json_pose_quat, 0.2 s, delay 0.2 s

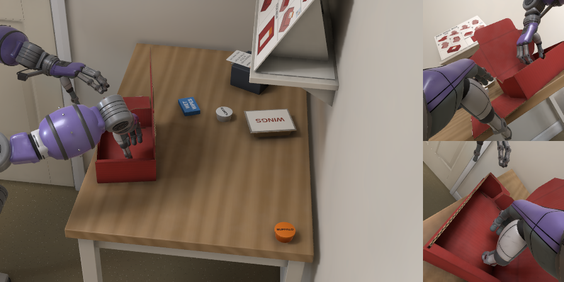R 605 -30 842, 20 3 -98, -17 99 0, 45, tips 15 17 124, 21 77 125, 4 77 125, -13 78 122. L 439 189 843, 62 -24 -75, -73 16 -66, 96, tips 15 10 124, 21 -104 125, 4 -104 125, -12 -105 122. Base. Camera 897 -1270 1892, -5 78 -63, 99 9 4
{"right": {"position": [0.605, -0.030, 0.842], "rotation": [0.101, -0.085, 0.991, 0.007], "gripper": 0.045, "thumb": [0.015, 0.017, 0.124], "index": [0.021, 0.077, 0.125], "middle": [0.004, 0.077, 0.125], "ring": [-0.013, 0.078, 0.122]}, "left": {"position": [0.439, 0.189, 0.843], "rotation": [0.184, -0.571, 0.739, -0.305], "gripper": 0.096, "thumb": [0.015, 0.010, 0.124], "index": [0.021, -0.104, 0.125], "middle": [0.004, -0.104, 0.125], "ring": [-0.012, -0.105, 0.122]}, "base": [0.000, 0.000, 0.000]}

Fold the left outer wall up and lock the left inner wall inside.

{"right": {"position": [0.608, -0.026, 0.796], "rotation": [0.103, -0.085, 0.991, 0.009], "thumb": [0.015, 0.016, 0.124], "index": [0.021, 0.077, 0.126]}, "left": {"position": [0.402, 0.212, 0.789], "rotation": [0.241, -0.483, 0.737, -0.407], "thumb": [0.016, 0.011, 0.124]}}
